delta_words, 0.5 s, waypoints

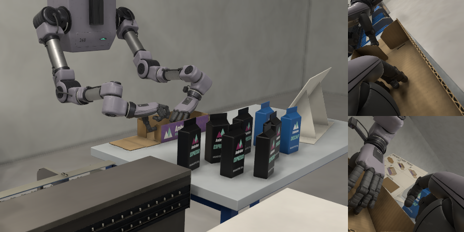R -32 485 1807, 62 77 17, 74 -64 20, 34, tips 15 13 111, 24 79 112, 5 44 75, -11 40 67, -27 37 59. L 41 539 1960, -5 100 1, 67 3 74, 96, tips 15 10 123, 26 -105 124, 5 -106 125, -16 -106 122, -40 -102 103. Base. Camera 1354, 1 24 97, 100 -3 0

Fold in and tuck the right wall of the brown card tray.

R right 23 down 1 away 9 ccw 1 close 1t501502500m500500500r500500500l500500501 L left 2 down 18 away 7 tipaway 3 ccw 1 tipright 1 close 11t501499500i500501500m500510503r500500500l500501500 B500500500
